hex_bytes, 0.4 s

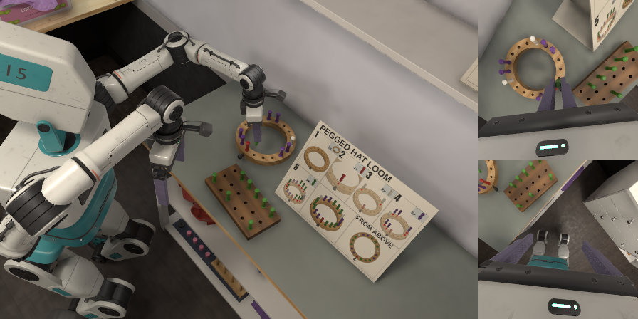R -105 862 599, 0 100 0, -19 0 -98, 128. L 142 1051 917, 17 98 -1, -5 0 -100, 14. Base. Camera 1178, 6 79 61, 100 -8 0

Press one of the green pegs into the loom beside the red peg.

8008008008008008000007A780D9CE7AA80C809FF3800800800
